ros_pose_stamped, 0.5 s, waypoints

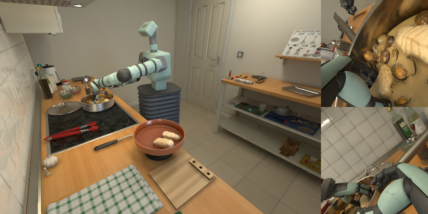R 445 -61 1003, 35 93 -10, 94 -35 0, 46, tips 13 10 104, 18 69 105, 3 69 105. L 564 41 927, 29 1 -96, -6 100 -1, 36, tips 12 -13 105, 17 -65 106, 4 -59 107. Base. Camera 460 1313 1437, -32 -84 -44, -93 36 -1
right_pose: {position: {x: 0.4448, y: -0.0614, z: 1.0031}, orientation: {x: -0.609, y: -0.425, z: -0.551, w: 0.381}}
right_gripper: {position: 0.0460}
right_thumb: {thumb_x: 0.0129, thumb_y: 0.0100, thumb_z: 0.1044}
right_index: {index_x: 0.0181, index_y: 0.0686, index_z: 0.1052}
right_middle: {middle_x: 0.0034, middle_y: 0.0686, middle_z: 0.1050}
left_pose: {position: {x: 0.5638, y: 0.0413, z: 0.9268}, orientation: {x: -0.029, y: 0.989, z: 0.001, w: 0.146}}
left_gripper: {position: 0.0364}
left_thumb: {thumb_x: 0.0124, thumb_y: -0.0133, thumb_z: 0.1050}
left_index: {index_x: 0.0172, index_y: -0.0655, index_z: 0.1057}
left_middle: {middle_x: 0.0039, middle_y: -0.0591, middle_z: 0.1065}
base: {forward: 0.0000, left: 0.0000, turn_left: 0.000}

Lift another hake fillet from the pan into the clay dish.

right_pose: {position: {x: 0.4452, y: -0.0610, z: 1.0030}, orientation: {x: -0.609, y: -0.425, z: -0.551, w: 0.381}}
right_gripper: {position: 0.0461}
right_thumb: {thumb_x: 0.0129, thumb_y: 0.0098, thumb_z: 0.1044}
right_index: {index_x: 0.0181, index_y: 0.0684, index_z: 0.1052}
left_pose: {position: {x: 0.5641, y: 0.0417, z: 0.9335}, orientation: {x: -0.028, y: 0.989, z: 0.004, w: 0.146}}
left_gripper: {position: 0.0195}
left_thumb: {thumb_x: 0.0134, thumb_y: -0.0193, thumb_z: 0.1040}
left_index: {index_x: 0.0172, index_y: -0.0575, index_z: 0.1047}
left_middle: {middle_x: 0.0038, middle_y: -0.0567, middle_z: 0.1050}
base: {forward: 0.0000, left: 0.0001, turn_left: 0.000}
